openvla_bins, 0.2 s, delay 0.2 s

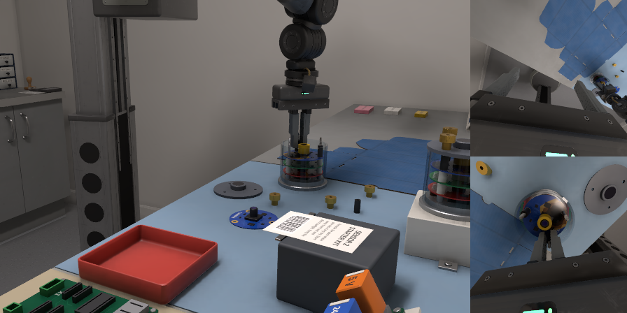R 136 -32 989, 0 97 26, -96 7 -26, 10. L 356 -457 1254, -1 97 26, -18 25 -95, 110. Base. Camera 1130, 1 -97 -26

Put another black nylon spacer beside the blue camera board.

128 117 125 128 128 128 18 128 128 128 128 128 128 255 128 128 128
